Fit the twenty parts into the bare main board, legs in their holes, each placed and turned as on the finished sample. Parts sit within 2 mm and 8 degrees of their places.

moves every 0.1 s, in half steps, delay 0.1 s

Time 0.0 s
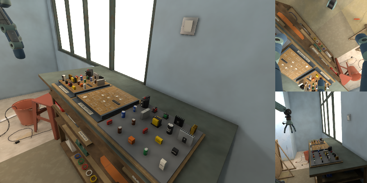C525 R414515333500600500407500537142t500418647i571541647m429541647e408420253

hold
B503502497
B512506488
B524511477
B536516466
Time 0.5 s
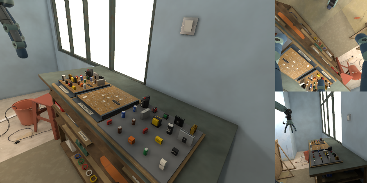C525 R415515336500600500408500540142t500418647i571541647m429541647e408420255

B546520457
B553523450
B557524446
B557524446
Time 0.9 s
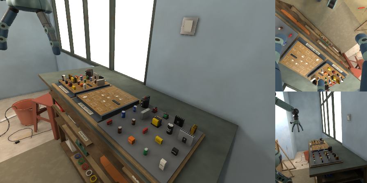C525 R428515357500600500414500552142t500418647i571541647m429541647e409420275

B555524448
B551522451
B543519459
B534515467
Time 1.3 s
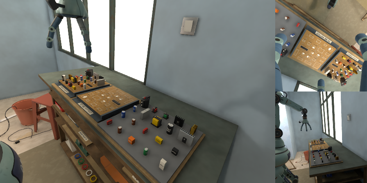C525 R445516379500600499423500564142t500418647i571541647m429541647e414420301

B522510478
B511505489
hold
hold
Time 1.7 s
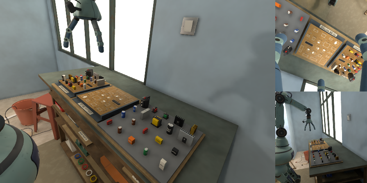C525 R452516385500600499427500569142t500418647i571541647m429541647e418420312

hold
hold
hold
hold
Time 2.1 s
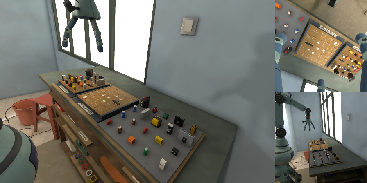C525 R452515385500600500427500568142t500418647i571541647m429541647e417420312

hold
R509500494500502500500
R519500489499506502500
R539500478499510502500
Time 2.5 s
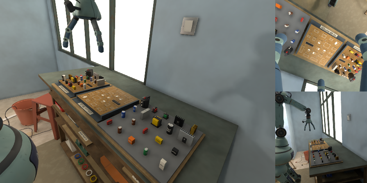C525 R453515384500600500428500569142t500418647i571541647m429541647e417420312

R557500468496514502500
R574500458496518502500
R586500449494522501500
R594500445493524503500
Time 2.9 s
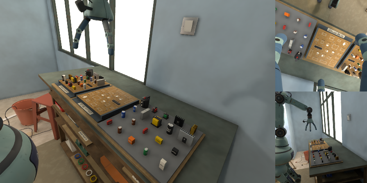C525 R466515376497600498437500577142t500418647i571541647m429541647e418420313

R594502445493524503500
R596514446493526503500
R596528446493526500500
R594556445493524500500
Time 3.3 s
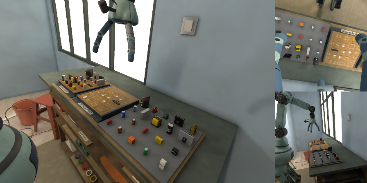C525 R487517364493600494452502588142t500418647i571541647m429541647e425421318

R591580445492522502500
R581590453493520500500
R566586462494516498500
R544564474497512498500
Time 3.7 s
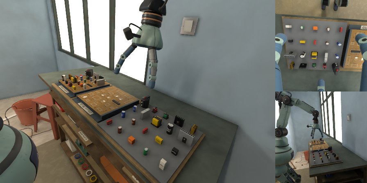C525 R506534353490599491467505594142t500418647i571541647m429541647e442427324

R527540484498508499500
R512520493
hold
hold
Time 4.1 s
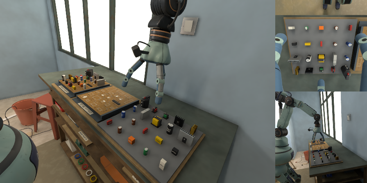C525 R511542350490599490472507596142t500418647i571541647m429541647e450431326

hold
R502500501t500505500i495497500m505497500
Rt500512500i490494500m510494500
R502502501501500498500i490494500m510494500
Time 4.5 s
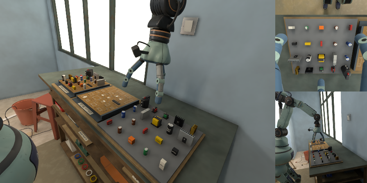C525 R511541350490599490471507596141t500421647i568539647m432539647e450431326

R502506504502500497500t500509499i491495499m509495499
R504512505502500497500t500506500i491495500m509495500
R504518505502500497500t500506500i490495500m510495500
R506528506505500496500t500506500i490494500m510494500
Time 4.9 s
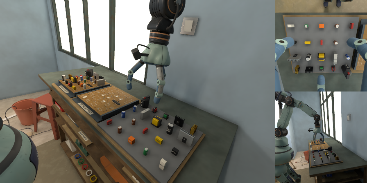C525 R512543351492599491472506596114t500433647i555532647m445532647e451432327

R507538507505500496500t500507500i490494500m510494500
R507548507505500496500t500507500i490494500m510494500
R506554509506500494500t500508500i490494500m510494500
R507564507506500494500t500508500i490494500m510494500
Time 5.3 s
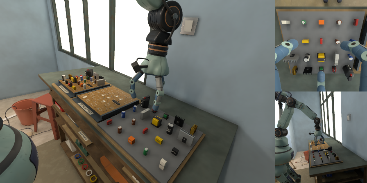C525 R513552352495600495472503596090t500442647i544525647m456525647e454434328

R506570506503500495500t500509500i490494500m510494500
R506574506503500495500t500509500i489494500m511494500
R504570505t500511500i489494500m511494500
R503562502502500497500t500512500i489494500m511494500
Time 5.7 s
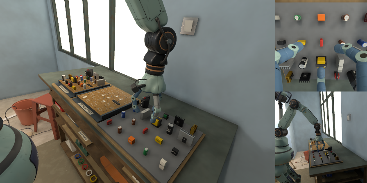C525 R514568354498600498472502596065t500453647i532518647m468518647e461439332

R503552502502500497500t500512500i489494500m511494500
R501542503t500512500i495497500m505497500
R499532502t500512500i495497500m505497500
R500524500t500512500
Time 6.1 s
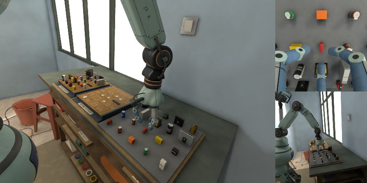C525 R515579355500600499472501596039t500468647i521513647m479513647e467445334

R500518500t500501500i496497499m504497499
R500510500t500504500i499499500m501499500
Rt500502499i498499499m502499499
hold
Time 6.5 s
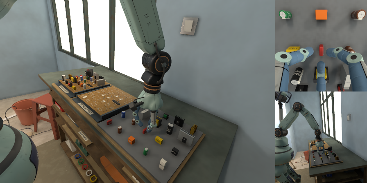C525 R515582355500600499472501596029t500474647i518510647m482510647e469448336

Rt500503500i501500500m499501500
R500502500t500504500i498499500m502499500
R500512500503500499500
R500522500t500501500i498499500m501499500
R500524500t500501500i498499500m502499500
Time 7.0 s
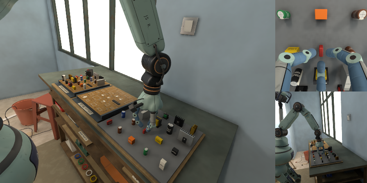C525 R515584355500600500472500596023t500480646i517510646m483510646e470448336

R500520500
hold
R500502500t500502500
Rt500501500i499499500m501499500
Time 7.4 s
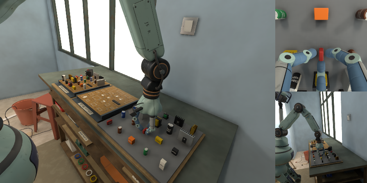C525 R515587355500600500472500596021t500481646i515509646m485509646e472451336

Rt500499500i500500501m500500501
Rt500503500i497499500m503498500
Rt500504500i496498500m504498500
Ri495497500m505497500
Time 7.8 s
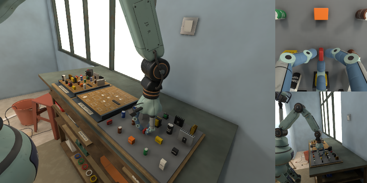C525 R515587355500600500472500596018t500482646i514508647m486508647e472451336

Rt500504500i496497500m501500500
Rt500504500m500500499
Rt500502500i500500499
Rt500502499i495497497m508496497
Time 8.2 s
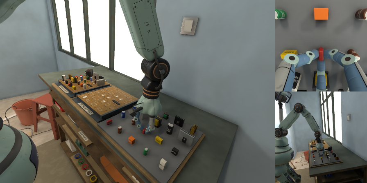C525 R515587355500600500472500596013t500486647i511507648m486508647e472451336

Ri494496497
hold
R500492500m506497498
R499478502500502500500t500503498
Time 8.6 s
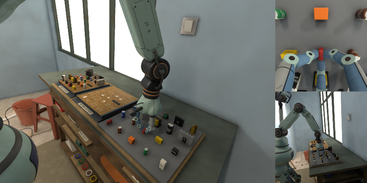C525 R515587355500600500472500596011t500486647i511506647m488507647e472451336

R490458512500508500500
R478444529500516500500
R460454553500528500500
R443472575501542503500
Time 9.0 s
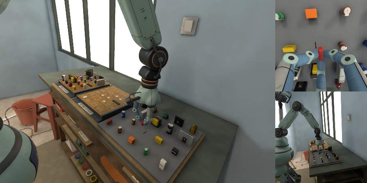C525 R512577359500600500481500598010t500486646i510506647m489507647e466445336

R430488591501550503500
R425496599502554501500
R421500601502556501500
R420500603501558503500
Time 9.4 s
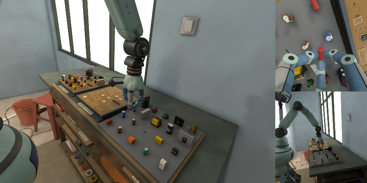C525 R496575379500600500518500598010t500486646i510506647m489506647e457443344

R422500604501558503500
R422500604502558501500
R421502601502558501500i496497498m504497498
R424500601502558501500
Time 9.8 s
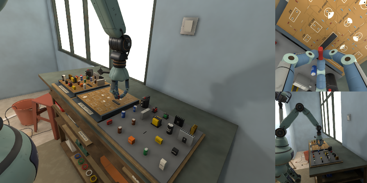C525 R479575402500600500558500582010t500486646i510506647m489506647e449444354

R422500604503558502500
R423500602503558502500
R428508594501554503500
R438516583501546503500
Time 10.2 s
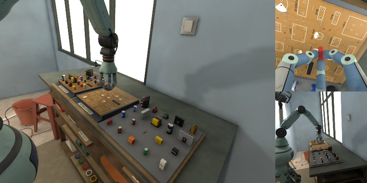C525 R462575424500600501587500550010t500486646i511506647m488506647e441449365

R455524561502534501500
R471526536502522501500
R486518517502512501500
R496508507
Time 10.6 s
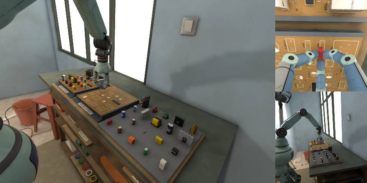C525 R452580435499600500596501529010t500486646i511506647m488506647e436456374

hold
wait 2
R502500501
R502502504502500501500
R502504504i496496497m504499498
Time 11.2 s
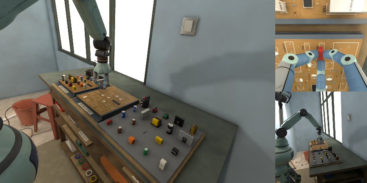C525 R452580436499600501596501528010t500486646i511506647m488506647e436457374

R501506503
R500508500
R500508500
R500508500
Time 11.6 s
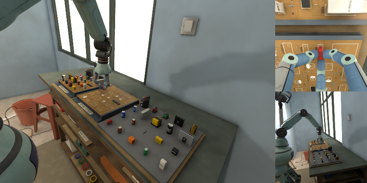C525 R452582436498600502596501528010t500486646i511505647m489506647e437458375

R500508500
R500506500m503498499
R500506500
hold
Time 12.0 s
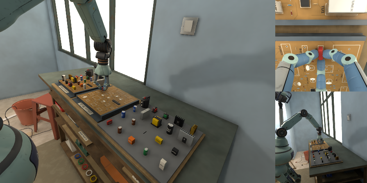C525 R452583436498600502596501528010t500486646i511505647m489506647e437459375

R500502500
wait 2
Rt500502499i497498499m502499499
Rt500501500i499500500m501500500
Rt500498500i502501500m498501500
Rt500496500i503502500m496502500
Rt500492500i508505500m491505500
Rt500491500i509505500m491505500
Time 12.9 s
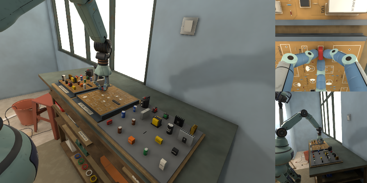C525 R452584436498600502596501528014t500484646i512507647m487507647e437460376

Rt500495500m494504500
hold
Ri501501500
hold
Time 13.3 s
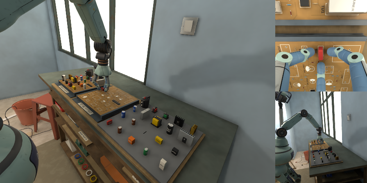C525 R452584436498600502596501528032t500476646i521512647m479512647e437460376

R501494498
R502484497499502502500
R503472488499506502500
R509464468500514500500
R520466441500524500500
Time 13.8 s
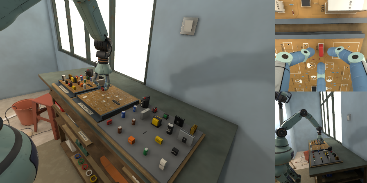C525 R453581435498600501596502526032t500476646i521512647m479512647e437457374

R530480412498534499500
R536494392497544501500
R539500379497548501500
R538500377497550501500
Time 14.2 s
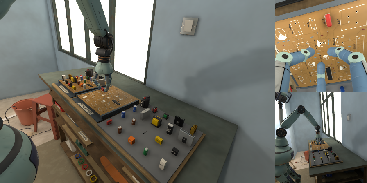C525 R459576418498600501600502501032t500476646i521512647m479512647e439447363

R538500377498550499500
R541500376497550498500
R541500376496550499500
R539504379497548501500
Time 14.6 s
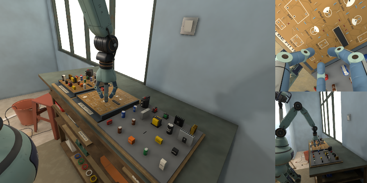C525 R468576391499600501593501464032t500476646i521512647m479512647e444439351

R536516392498544499500
R528528413497536498500
R520530441497524498500
R512526467498514499500
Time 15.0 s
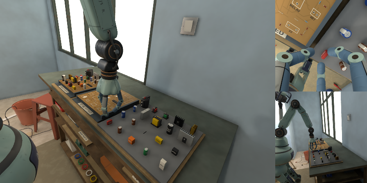C525 R475579367499600501577501436032t500476646i521512647m479512647e449437342

R504514486
hold
hold
R501512503t500501500i499499500m502499499
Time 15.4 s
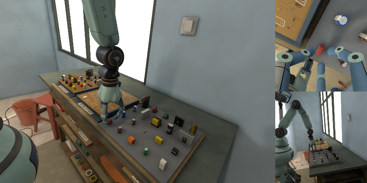C525 R477583363500600500573500431032t500476646i521512647m479512647e453439342

R502522504i498499499m503498499
R502524501t500499500i499500499m501499499
R500520500500502500500t500501500i498499499m502499499
Ri500500501m500501500
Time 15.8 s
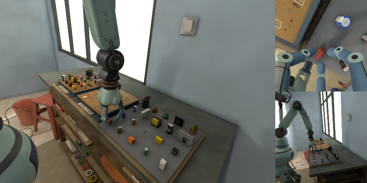C525 R477586363500600500573500432029t500477646i519511646m481511646e455441344

R500502500
Rm499500501
hold
Rt500504500i495497499m503498500
Ri495497500m505498500
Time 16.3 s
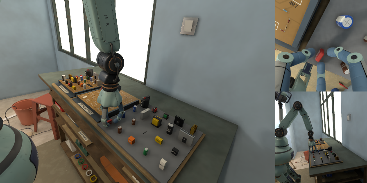C525 R477588363500600500572500431029t500478646i519511647m480511647e456442345

Rt500504501i495497500m505498500
Rt500504500i496497500m504497500
Rt500505500i495497500m504497500
Rt500505500i495497500m504497500
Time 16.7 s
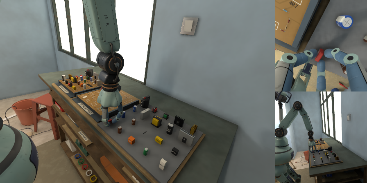C525 R477588363500600500572500431017t500483647i514508647m486508647e456442345

Rt500501499i498499499m502499499
Rt500503498i496497497m505497497
R500500500m504497497
R500488500t500506498i496496498m504497498
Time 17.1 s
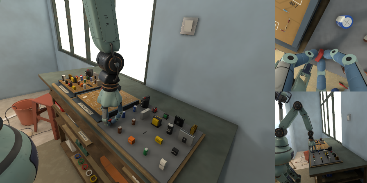C525 R477588363500600500572500431013t500484647i511507646m488508646e456442345

R498474503500496500500
R491460518500486500500
R484454539500474500500t500505498m502496499
R469468568499456502500
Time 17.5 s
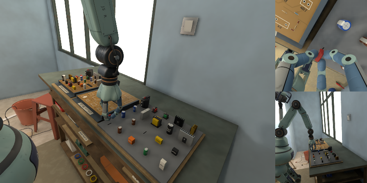C525 R476581366500600500577500436011t500485647i510507646m489508646e452439343

R458486592499440502500
R453498608499430502500
R449500617501424503500i498496498m501497499
R447500621501422503500
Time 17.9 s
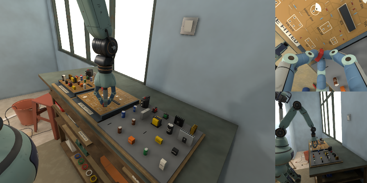C525 R466578386499600498597500478011t500485647i510507646m489507646e445439349

R447502621502420501500
R446502618503420502500
R446500618502422504500
R453502608501430503500
